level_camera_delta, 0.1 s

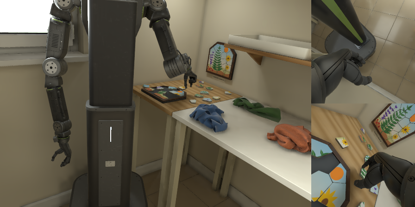R 247 468 1528, 7 99 -7, 66 0 75, 26, tips 13 13 105, 13 66 106, 5 37 62, -8 34 55, -18 33 50. L -445 805 1108, -58 80 -19, -80 -60 -8, 40, tips 13 -13 104, 18 -66 105, 3 -66 106, -10 -66 102, -23 -68 92. Base. Camera 1335, 3 37 93, 100 -8 0

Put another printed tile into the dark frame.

R547506501517503517501t500500500i500500500m500500500r500500499l501500500 L500500500500500500499t500500500r500500500l500501500 B500500500
